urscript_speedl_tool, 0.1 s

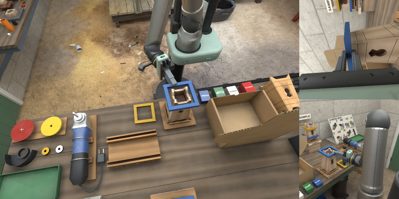R 70 530 362, 39 0 -92, 1 100 1, 13. Base. Camera 712, -5 87 48, 100 5 0

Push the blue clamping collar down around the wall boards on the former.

speedl(in_tool([-0.003, 0.188, 0.007, 0.00, 0.00, 0.00]), a=5)
rq_move(255)
set_base([0.000, 0.000, 0.00])
